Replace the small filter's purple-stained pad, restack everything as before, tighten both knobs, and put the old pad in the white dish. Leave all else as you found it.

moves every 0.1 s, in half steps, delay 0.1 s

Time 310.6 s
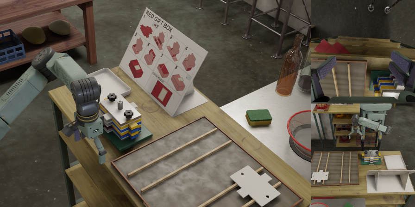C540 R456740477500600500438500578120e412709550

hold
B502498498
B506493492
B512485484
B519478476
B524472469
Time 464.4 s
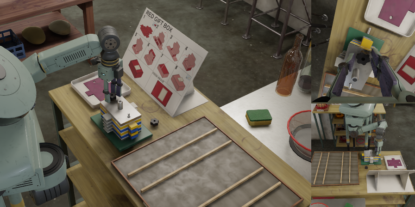C540 R466743552500600500548500588040e386712522

hold
R500500500500498500500
hold
R500500500500500500493
R500500500500508500504
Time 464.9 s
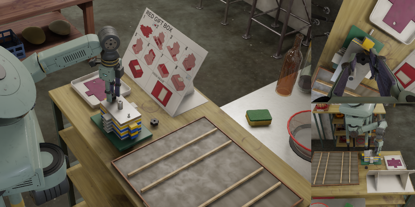C540 R466743552500600500539500592031e386711522

R500500500500542500500
R500500500500578500500e502510505
R500500500500600500500e502510505
R500500500500608500500e500500500
R500500500500612500500e501504503
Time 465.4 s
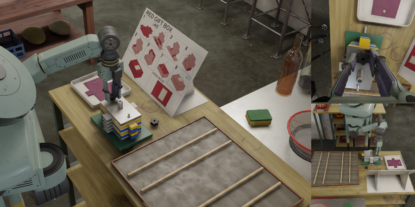C540 R466743552500600500578500563031e386713523

R500500500500610500500e500500500
R500500500500610500500e500500500
R500500500500610500500e501496498
R500500500500610500500e502502501
R500500500500610500500e500502500
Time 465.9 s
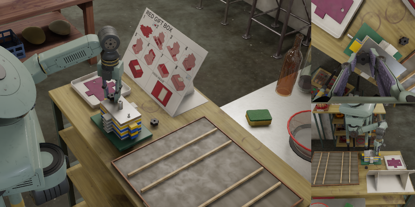C540 R466743552500600500593500463031e386713523

R498500499500612500500e499496497
R498500499500612500500e500500500
R498500499500610500500e500500500
R500500500500610500500e499502502
R500500500500610500500e499494497
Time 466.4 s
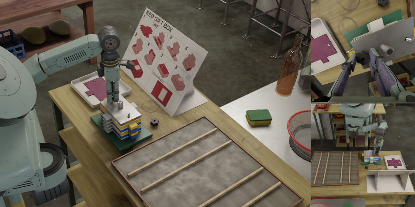C540 R466743552500600500515500401031e387713523

R498500499500612500500e499504502
R498500499500612500500e498500499
R498500499500612500500e499506502
R500500500500612500500e498502499
R500500500500612500500e498502499
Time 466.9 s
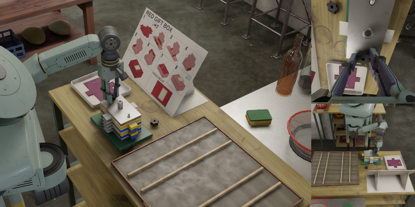C540 R466743552500600500422500437031e387713523

R500500500500612500500e496498498
R500500500500612500500e497504501
R500500500500610500500e498502499
R500500500500608500500e500512504
R500500500498604499500e501514507
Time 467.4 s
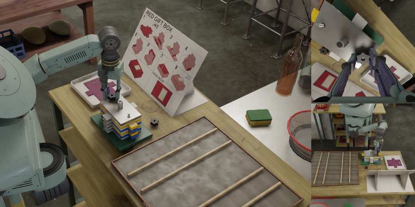C540 R466743552500600500406500535031e387714523

R500500500498588499510e497502501
R500500500500550500500
R500500500500518500500
hold
hold
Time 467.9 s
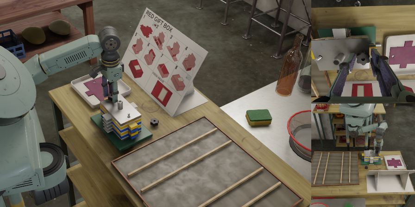C540 R466743552499600501445499584041e387715524

hold
R500500500498468499500
R500500500500432500500
R500500500500410500500e496482489
R500500500500398500500e498494495
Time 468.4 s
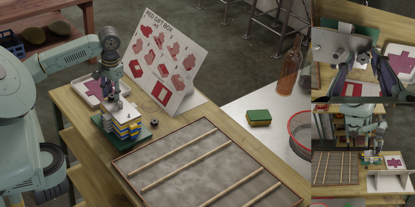C540 R466743552500600500421500561041e387713523

R499500502500392500500e499496497
R500500500500390500500e498498499
R500500500500390500500e498500499
R500500500500388500500e499504502
R500500500500386500500e500502500
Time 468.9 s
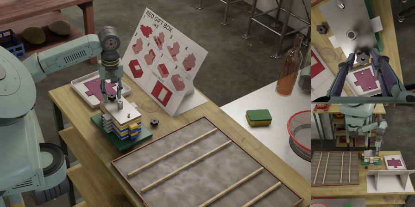C540 R466743552500600500407500464041e386711522

R500500500500392500500e498500499
R500500500500390500500e498500499
R500500500500390500500e498500499
R500500500500392500500e498500499
R500500500500390500500e498498499
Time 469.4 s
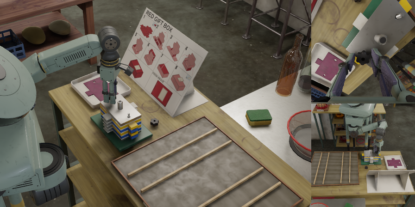C540 R466743552500600500484500401041e386711522

R500500500500388500500e499504502
R500500500500390500500e501506503
R500500500500390500500e500500500
R500500500500390500500e501496498
R500500500500388500500e500502500
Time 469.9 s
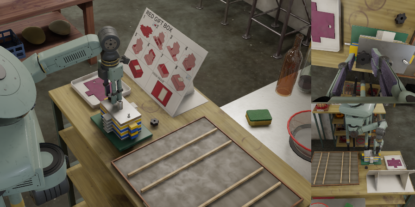C540 R466743552500600500578500437041e386712522

R500500500500394500500e501504503
R500500500500416500500
R500500500500440500484e502500501
R498500499500466500500
R500500500500486500500
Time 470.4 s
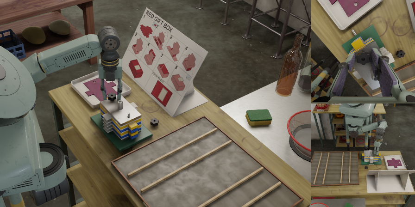C540 R466743552500600500600500509039e386711522

R500500500500494500500
hold
hold
R500500500500500500493
R500500500500500500504
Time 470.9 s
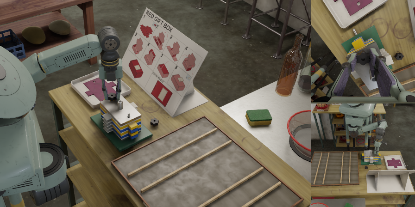C540 R466743552500600500599500514031e386711522

hold
hold
R500500500500534500500
R500500500500570500500e503514508
R500500500500592500500e502508505
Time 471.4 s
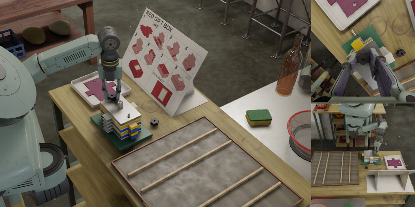C540 R466743552500600500600500496031e386713522

R500500500500604500500e501496498
R500500500500612500500e502502501
R500500500500610500500e500498500
R500500500500610500500e500508504
R500500500500612500500e500500500
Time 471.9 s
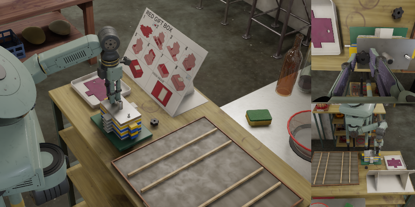C540 R466743552500600500551500414031e386713523

R500500500500610500500e501498498
R500500500500610500500e499496497
R500500500500608500500e499504502
R500500500500610500500e500500500
R500500500500610500500e497494496
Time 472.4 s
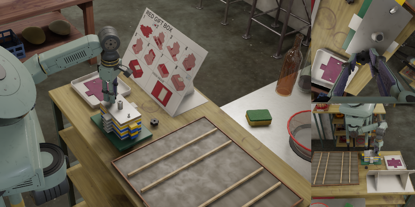C540 R466743552500600500452500412031e387714523

R500500500500610500500e498500499
R500500500500612500500e498502499
R500500500500610500500e499504502
R500500500500608500500e497496496
R500500500500612500500e497504501
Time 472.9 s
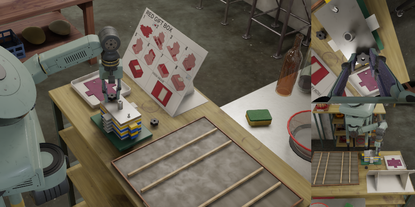C540 R466744552500600500400500498031e387713523

R500500500500610500500e498500499
R500500500500606500500e499506502
R500500500500588500500
R500500500498564499510
R500500500498534499500
